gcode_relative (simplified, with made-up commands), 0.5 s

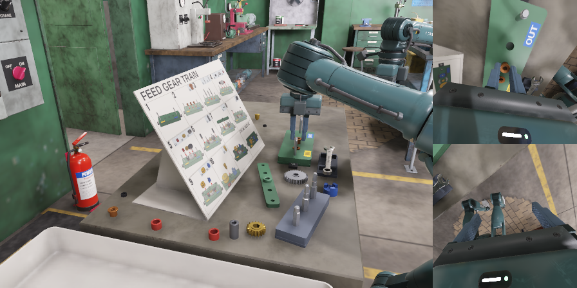R 288 -260 988, 0 0 -100, 0 -100 0, 110. L 469 -94 907, 0 0 -100, -94 -35 0, 20. Base. Camera 93 777 1274, 57 -72 -39, -79 -61 -2

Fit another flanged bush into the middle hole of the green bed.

T2 G91 G1 X0.1 Y-0.2 Z-12.7 A0.0 B0.0 C0.0 S0.0
